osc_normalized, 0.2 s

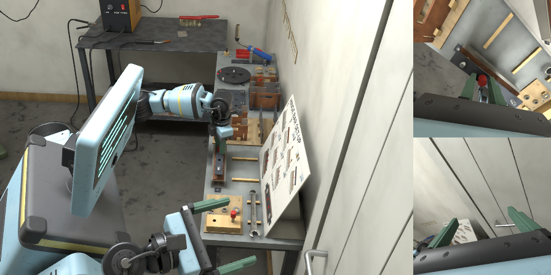R 413 -342 1260, 99 8 -7, 5 -96 -29, 110. L 630 292 907, 0 0 -100, 8 -100 0, 27. Base. Camera 212 -747 1827, 26 75 -61, 95 -32 1

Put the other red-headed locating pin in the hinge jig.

[0.000, 0.000, 0.000, 0.000, 0.000, 0.000, -1.00, -0.005, -0.019, 0.128, 0.000, 0.000, 0.000, 0.50, 0.000, 0.000, 0.000]
